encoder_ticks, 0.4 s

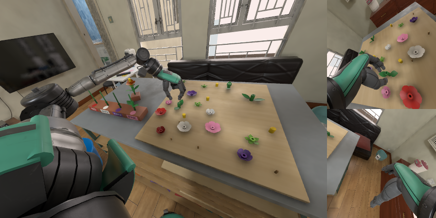R joints 122 73 -66 108 87 -98 34, 482 -323 1134, 0 0 -100, 100 0 0, 96, tips 15 -12 123, 21 106 124, 4 106 125, -13 107 122, -28 104 102. L joints 128 90 -107 104 117 -66 -41, 485 363 928, 3 -3 -100, -62 78 -4, 26, tips 15 -27 125, 24 -67 125, 6 -67 126, -10 -40 66, -21 -39 60. Torso joints 164. Base. Head 45 30. Camera 165 64 1216, 49 61 -62, 69 -71 -16
3442,2881,1297,3278,3042,931,2430,96,15,-12,123,21,106,124,4,106,125,-13,107,122,-28,104,102,3501,3073,831,3237,3374,1295,1584,26,15,-27,125,24,-67,125,6,-67,126,-10,-40,66,-21,-39,60,164,0,0,2048,2559,2386

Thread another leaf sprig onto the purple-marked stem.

3441,2881,1297,3278,3042,932,2430,96,15,-12,123,21,106,124,4,106,125,-13,107,122,-28,104,102,3480,3040,821,3217,3390,1313,1543,25,15,-26,125,24,-67,125,6,-67,126,-10,-40,65,-21,-39,59,164,0,0,2048,2559,2386
